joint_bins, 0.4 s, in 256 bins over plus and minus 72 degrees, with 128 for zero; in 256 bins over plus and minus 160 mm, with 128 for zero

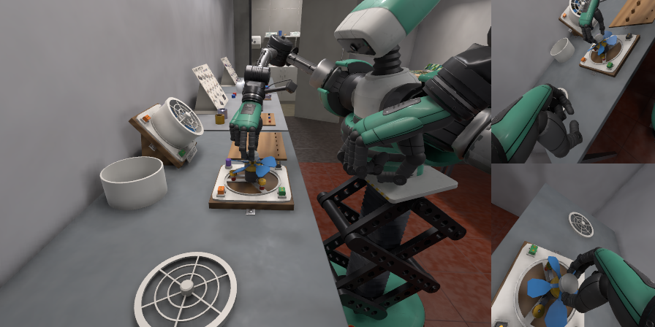R joints 134 37 -112 117 106 -41 10, 442 25 963, 0 1 -100, 42 91 1, 32, tips 15 22 125, 24 70 126, 6 69 125, -10 40 64, -21 40 58. L joints 130 116 -78 132 117 -89 -12, 306 358 1048, 0 0 -100, -81 58 0, 4, tips 17 -33 106, 18 -60 108, 7 -43 74, -10 -40 66, -21 -39 60. Torso joints 179. Camera 523 656 1237, -9 -90 -43, -99 11 -1

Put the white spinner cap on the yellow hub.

126 128 126 129 124 130 130 77 128 128 128 128 128 128 128 128 128 128 128 128 128 128 128 128 128 128 128 128 128 128 10 128 128 128 128 128 128 128 128 128 128 128 128 128 128 128 128
